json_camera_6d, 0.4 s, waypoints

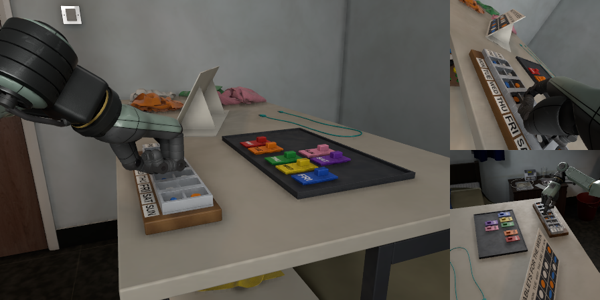R -110 60 525, 15 88 44, 54 -45 71, 0, tips 41 93 113, 37 132 145, 7 49 77, -14 45 71. Base. Camera 230, -3 -96 -29
{"arm": {"position": [-0.110, 0.060, 0.525], "rotation": [-0.831, -0.133, 0.541, 0.537, -0.449, 0.714], "gripper": 0.000, "thumb": [0.041, 0.093, 0.113], "index": [0.037, 0.132, 0.145], "middle": [0.007, 0.049, 0.077], "ring": [-0.014, 0.045, 0.071]}, "base": [0.000, 0.000, 0.000]}

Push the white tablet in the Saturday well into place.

{"arm": {"position": [-0.112, 0.043, 0.506], "rotation": [-0.838, -0.134, 0.530, 0.528, -0.449, 0.721], "gripper": 0.000, "thumb": [0.042, 0.094, 0.113], "index": [0.037, 0.131, 0.146], "middle": [0.007, 0.049, 0.077], "ring": [-0.014, 0.045, 0.071]}, "base": [0.000, 0.000, -0.001]}
